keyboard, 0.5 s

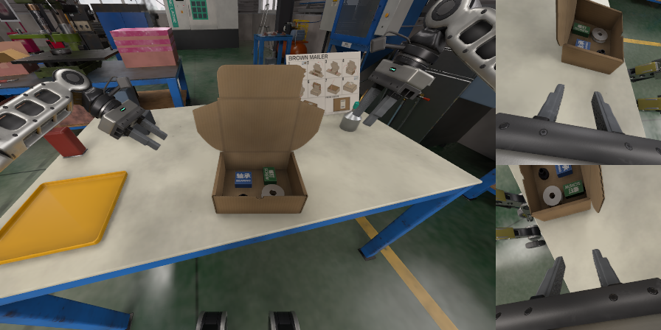R 306 202 406, -34 94 -3, 0 3 100, 45. L -260 275 403, 72 70 -3, 1 -5 -100, 45. Base. Head 0 43. Camera 450, 0 68 73, 100 0 0

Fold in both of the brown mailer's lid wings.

R> a32 w38 L> d30 w37
